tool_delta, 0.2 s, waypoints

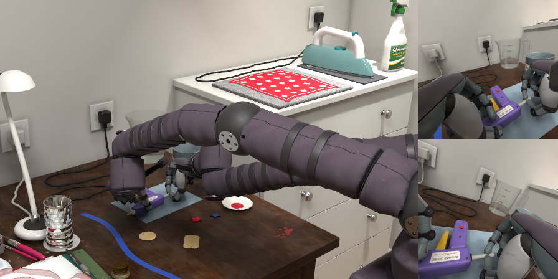R -90 757 1507, -36 92 16, -27 -27 92, 0, tips 14 32 121, 18 47 123, 7 38 65, -9 37 57, -23 35 52. L -153 733 1425, 30 84 45, 60 20 -78, 14, tips 15 -18 142, 20 -41 131, 2 -53 139, -8 -23 76, -22 -25 70. Camera 765, 1 36 93, 100 -3 0

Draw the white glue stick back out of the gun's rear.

R486509501500498501500t506522490i503485488m500500500r500500500l500500500 L480511512498497499487t491480496i500499503m503516491r500500501l500500501
